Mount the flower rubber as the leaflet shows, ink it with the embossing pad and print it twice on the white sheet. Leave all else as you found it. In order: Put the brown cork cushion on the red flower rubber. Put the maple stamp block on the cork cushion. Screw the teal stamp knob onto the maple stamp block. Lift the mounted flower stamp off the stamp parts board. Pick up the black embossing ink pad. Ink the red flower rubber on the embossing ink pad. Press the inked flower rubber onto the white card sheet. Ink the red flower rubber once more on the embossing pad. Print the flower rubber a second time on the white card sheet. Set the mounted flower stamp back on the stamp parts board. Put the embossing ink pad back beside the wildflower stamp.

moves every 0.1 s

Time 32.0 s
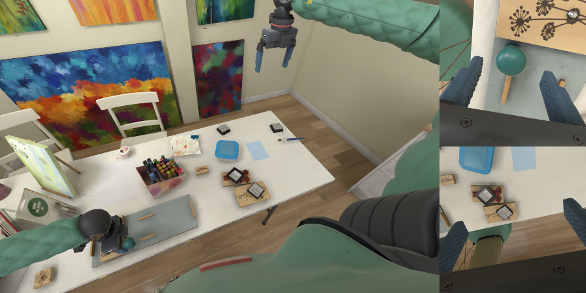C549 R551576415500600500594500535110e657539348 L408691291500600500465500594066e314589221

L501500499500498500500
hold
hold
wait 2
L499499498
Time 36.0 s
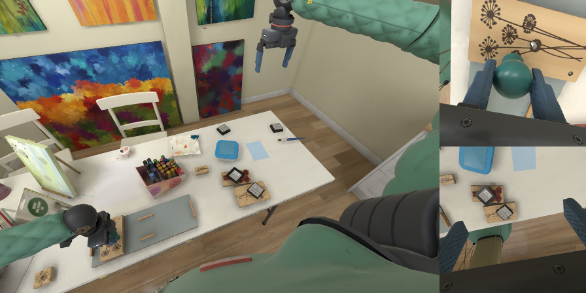C549 R551576415500600500594500535110e657539348 L393691295500600500463500593039e312583215

L471498507
L486499503
hold
hold
hold
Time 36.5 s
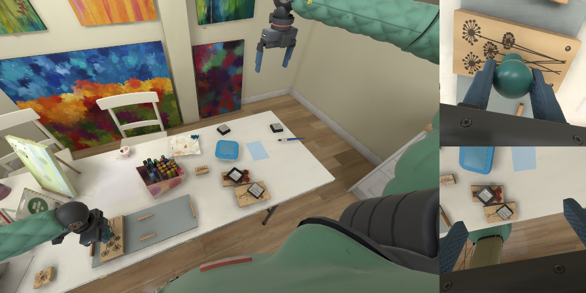C549 R552576415500600500594500535110e657539348 L388691296500600500463500593039e312581212

L500499499
hold
L500502500
L501505500
L501506499
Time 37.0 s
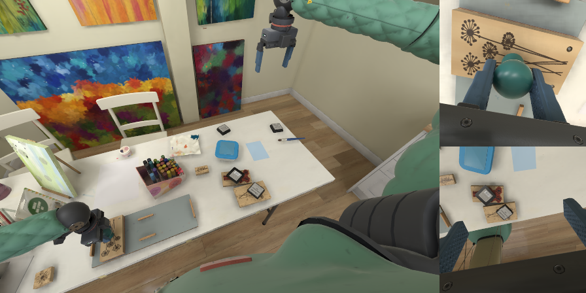C549 R552576415500600500594500535110e657539348 L388692297500600500463500593039e312581213

L500505499
hold
hold
hold
hold
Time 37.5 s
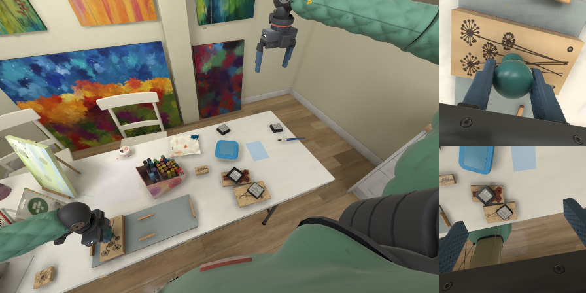C549 R551576415500600500594500535110e657540348 L388693297500600500463500593039e311582213

L499501499
L499498499
L500496499
L500494499
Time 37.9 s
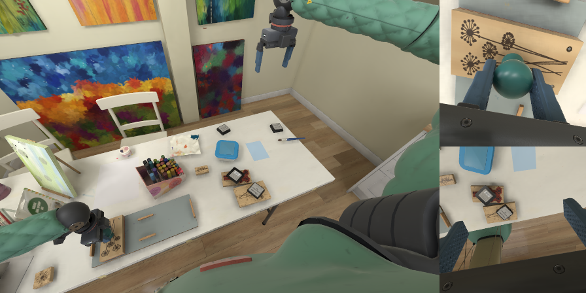C549 R551576415500600500594500535110e657539348 L388692297500600500463500593039e312581212

L500495499
hold
hold
hold
L500501499
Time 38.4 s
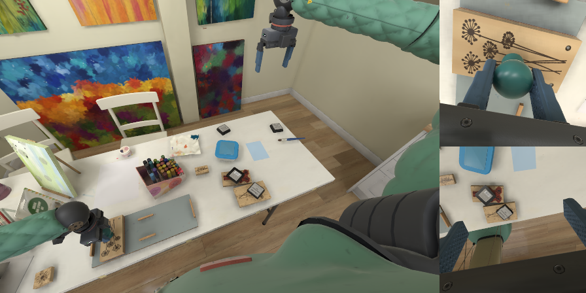C549 R552576415500600500594500535110e657539348 L388691297500600500463500593039e312581212

L500504498
L500505498
L500504499
L500503499
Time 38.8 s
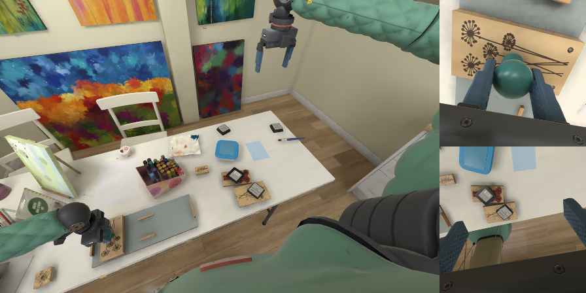C549 R551576415500600500594500535110e657539348 L388692297500600500463500593039e312582212

hold
hold
L500501499
L500498499
